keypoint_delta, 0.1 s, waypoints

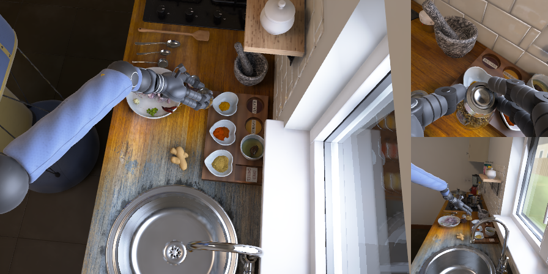R 17 1158 596, 75 64 19, 40 -21 -89, 33, tips 0 -29 176, 15 20 176, -15 33 179. Base. Camera 2214, 2 94 35, 100 -2 0

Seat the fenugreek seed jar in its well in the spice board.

R579506504523497430488503449t500510497i500500500m500485497 B499500500
